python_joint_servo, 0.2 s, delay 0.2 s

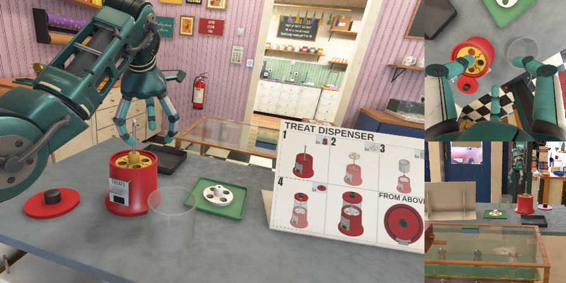R joints 3 36 98 17 -91 152, 613 -6 226, 13 -8 -99, -87 -50 -8, 78, tips 0 -52 152, 39 23 153, -39 23 153. Torso joints 777. Base. Camera 184 -288 410, 90 28 -35, 34 -93 12
arm.servo_j([0.052, 0.622, 1.704, 0.298, -1.589, 2.646])
arm.gripper.move(0.078)
arm.move_thumb(0.000, -0.052, 0.152)
arm.move_index(0.039, 0.023, 0.153)
arm.move_middle(-0.039, 0.023, 0.153)
torso.move(0.777)
base.move(0.000, 0.000, 0.000)

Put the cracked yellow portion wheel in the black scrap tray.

arm.servo_j([-0.114, 0.728, 1.700, 0.138, -1.581, 2.715])
arm.gripper.move(0.049)
arm.move_thumb(0.000, -0.035, 0.152)
arm.move_index(0.028, 0.016, 0.153)
arm.move_middle(-0.028, 0.016, 0.153)
